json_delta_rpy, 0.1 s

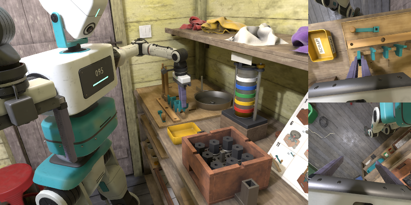R 240 -400 1137, 0 0 -100, 34 94 0, 128. L 348 415 924, 4 4 -100, -55 84 1, 11. Base. Camera 557 -632 1403, -30 87 -40, 95 30 -7

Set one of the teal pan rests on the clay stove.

{"left": {"position": {"x": 3.0, "y": -11.2, "z": 6.2}, "rotation": {"roll": -0.1, "pitch": -0.5, "yaw": 0.0}, "grip": 0.00}}
